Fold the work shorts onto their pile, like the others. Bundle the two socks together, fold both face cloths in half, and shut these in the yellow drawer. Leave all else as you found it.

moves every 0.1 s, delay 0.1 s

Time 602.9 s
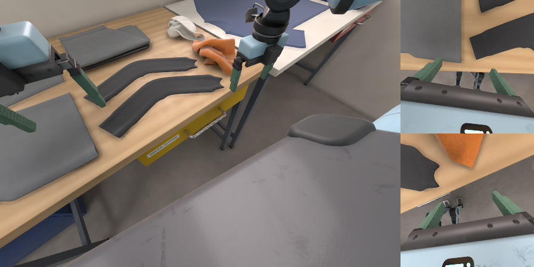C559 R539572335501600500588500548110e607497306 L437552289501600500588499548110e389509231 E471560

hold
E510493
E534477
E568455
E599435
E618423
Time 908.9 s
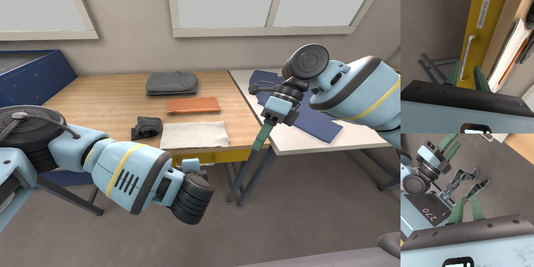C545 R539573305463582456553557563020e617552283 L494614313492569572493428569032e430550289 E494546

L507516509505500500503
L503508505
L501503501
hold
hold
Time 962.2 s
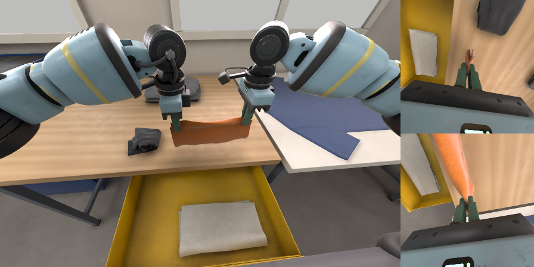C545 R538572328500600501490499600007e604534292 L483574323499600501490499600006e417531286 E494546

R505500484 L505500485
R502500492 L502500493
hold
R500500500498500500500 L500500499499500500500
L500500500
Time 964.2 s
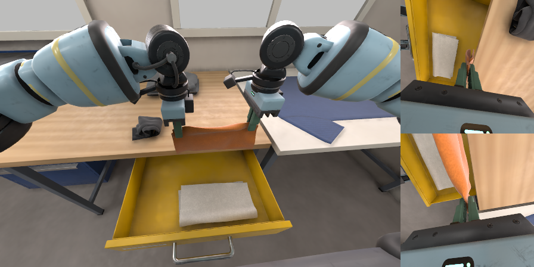C545 R540571324500600499490501600007e606534291 L484573318500600499490500600006e417531286 E494546

hold
hold
hold
R500505500 L500505500
R500511500 L500511500
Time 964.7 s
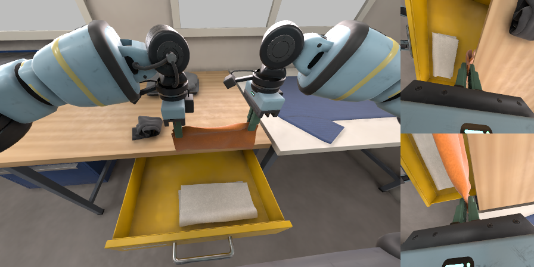C545 R540572324500600499490501600007e606534291 L484574318500600500490500600006e417531286 E494546

R500518500 L500518500
R500523500 L500522500
R501528500500500500500 L500527501
R501529500 L500529501
R500530500 L500530500
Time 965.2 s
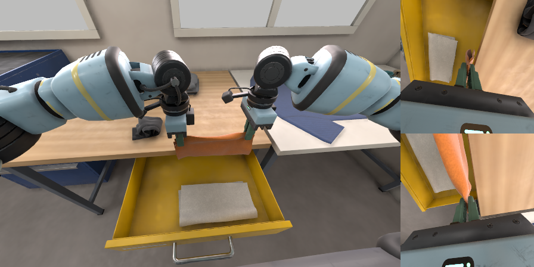C545 R540585324501600499490501600007e608541290 L485587318499600499490501600006e416538287 E494546

R500529500 L500529500
R501527500501500500500e503509498 L500527500
R501525500 L500524500
R500520500 L500519500501500499500
R500514499 L500514500
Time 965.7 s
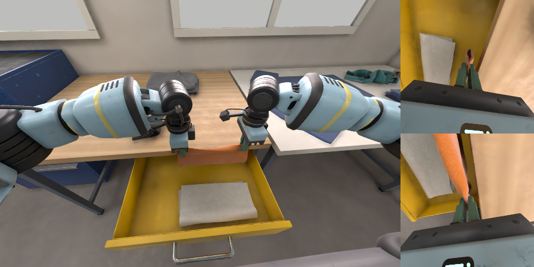C545 R540599324500600500490500600007e609547290 L485601318500600500490500600006e415545287 E494546

R500506500 L500507500
hold
hold
hold
R500501500
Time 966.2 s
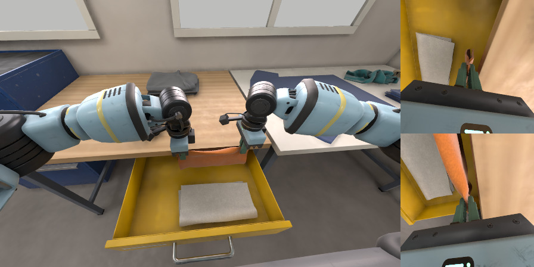C545 R540601324500600500490500600007e609548290 L485603318500600500490500600006e415546287 E494546

R500504500 L500504500
R500509499 L500508500
R500514499 L500514499
R500517499499499501500 L500517499
R500519499 L500519499499500500500
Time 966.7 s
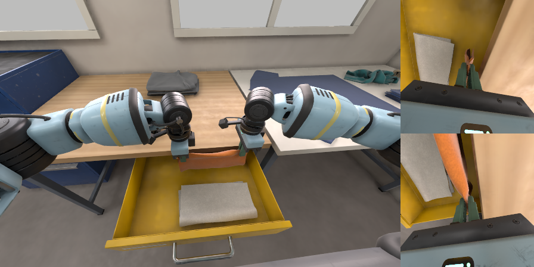C545 R540606324500600500490500599007e609551289 L485608318500600500490500600006e415549286 E494546

R501519498 L500519498
R501518494 L500518494
R501516489 L500517490
R502515484 L501515485
R502514482e507503495 L502513482
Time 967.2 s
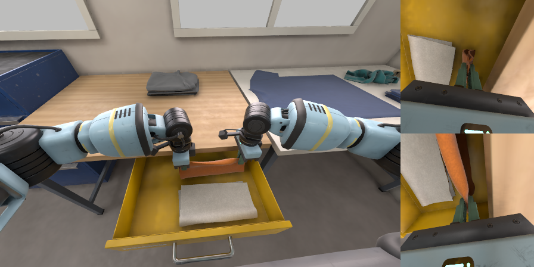C545 R540616319500600500490500599007e611556287 L485617314500600499490501600006e414555286 E494546

R502512481501500500500 L502513481501500501500
R502510482502500500500 L501511482502500501500
R502509481503500500500 L501509482503500500500
R502509481503500501500 L501509481503500500500
R502508481503500501500 L501509480503500501500e498501499
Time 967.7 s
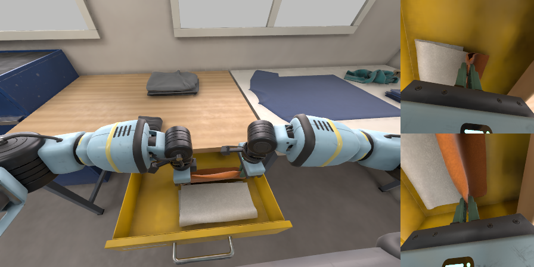C545 R541622309499600504490496599007e615558284 L486623304500600504490496599006e412558284 E494546

R502508480503500500500 L502508480504500501500
R502506481504500500500 L502506481504500500500
R502506481504500501500 L502506481504500500500
R502505481504500501500 L501505482504500501500
R502504483504500500500 L501505484504500501500
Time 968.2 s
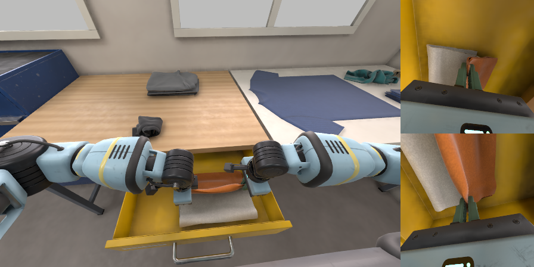C545 R542625299498599512490488599007e619560280 L487627293499599512490488599006e412560284 E494546

R502503487503500500500 L501504487503500500500
R501502491502500500500 L501502491502500500500
L500501495
hold
R500500500
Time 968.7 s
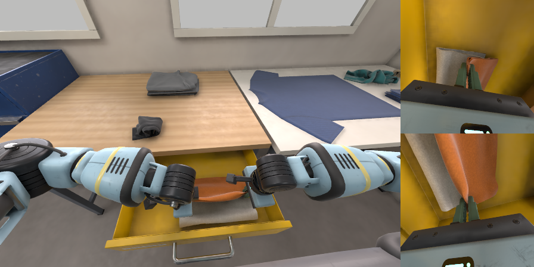C545 R543626295498599515490485598007e620562279 L487628289499599515490485598006e413561284 E494546

hold
R500500500501500500500
hold
hold
R500498503499500500500 L500498503
R500496507 L500496507499500500500
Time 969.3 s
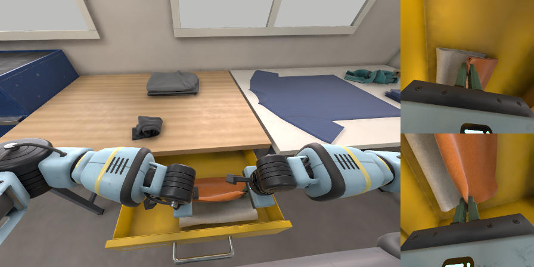C545 R543626295498599515490485598007e620562279 L487628289499599515490485598006e413561284 E494546

R499493511498500500500 L499493511497500500500
R499491515496500499500e495491507 L498492514496500500500
R499490517496500499500e494490508 L499490517496500500500
R499489518496501499500 L499489518496500500500
R499488518496500499500 L498488518496500500500
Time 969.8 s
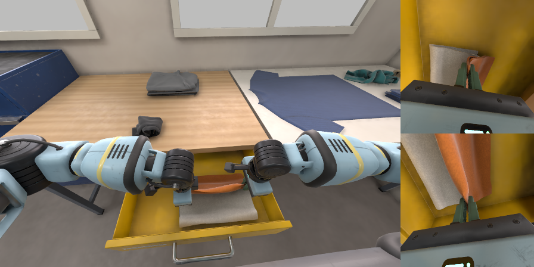C545 R542622302499600509490491599007e617557282 L487623296499600509490491599006e412557284 E494546

R498488518497500500500 L498487518497500499500
R498488518497500500500 L498487518498499499500
R498487518497500499500 L498487518497499500500
R498487518497500499500 L498487518497500500500
R499488518 L499487517498500500500
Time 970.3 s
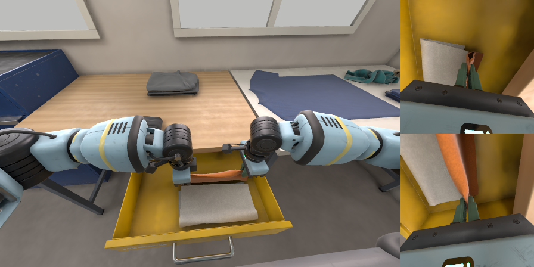C545 R541615311500600502490498599007e614554286 L486617306499600503490497599006e413554285 E494546

R499488518498500500500 L499488518498500500500
R498488519 L498488519
R498489519 L498489519
R498491517 L498491516
R499493513e495493504 L499493513
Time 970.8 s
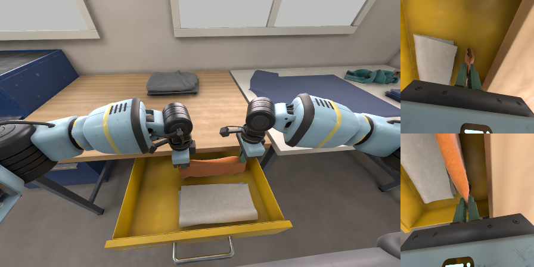C545 R541609321500600500490500599007e610552289 L485610316500600500490500599006e415550286 E494546

R499495509 L499495509
L500497504
R500500501 L500499501
hold
hold
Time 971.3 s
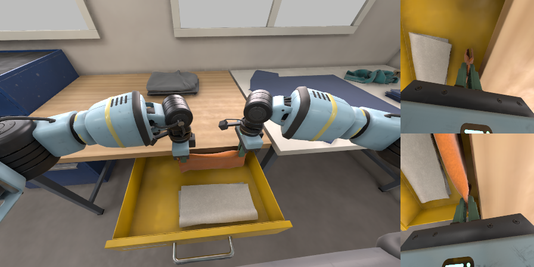C545 R540607325500600500490500599007e609550289 L485609319500600500490500599006e416550287 E494546

hold
hold
hold
hold
hold
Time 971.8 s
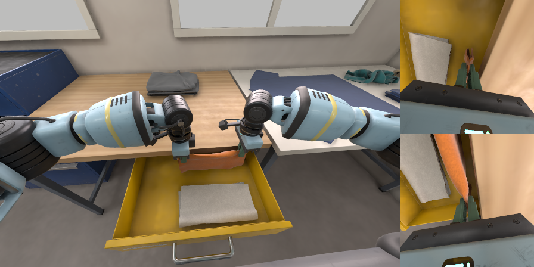C545 R540607325500600500490500599007e609550289 L485609319500600500490500599006e416550287 E494546

hold
hold
hold
hold
hold
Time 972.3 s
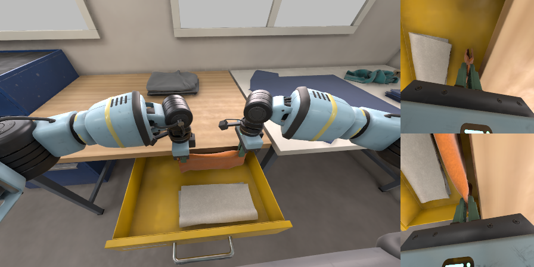C545 R540607325500600500490500599007e609550289 L485609319500600500490500599006e416550287 E494546

hold
hold
hold
hold
R500500500501500500500 L500501501502500500500
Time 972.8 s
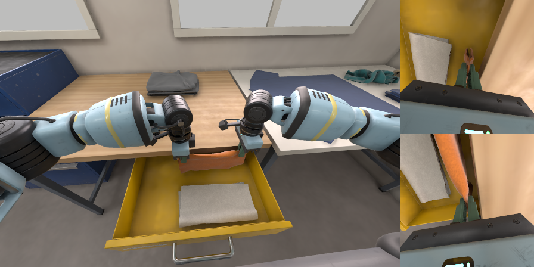C545 R540607325500600500490500599007e609550289 L485609319500600500490500599006e416550287 E494546

R500501501503500500500 L499502501504500500500
R500503501506500500500 L499503501506500501500
R500504501508500501500 L499504502507500501500e496496499
R500505502509500501500 L500506503509500501500
R500507502510500501500 L500507502510500501500
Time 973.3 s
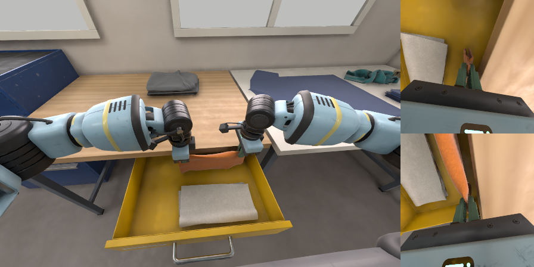C545 R540609325499599512490488599007e611551288 L485611320499599513490487599006e414549286 E494546

R499508502510500501500 L499508502510500501500
R499508501509500501500 L499509502510500501500
R500510498508500501500 L500511498508500501500
R501513494507500501500 L500513494507501500500
R501514490507500501500 L501515491506501500500
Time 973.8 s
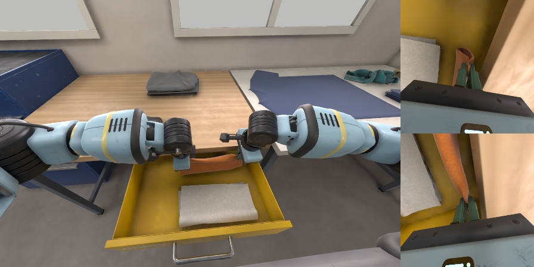C545 R540613325498596526491473596006e613554286 L484615320497596527490473596006e413550286 E494546

R501514489507500501500 L501515489506500501500
R502514488506500501500 L501513488506500501500
R502512488506500500500 L501512488505500501500
R501510487505500500500 L501511488505500501500
R501510487505500500500 L501510487505500500500
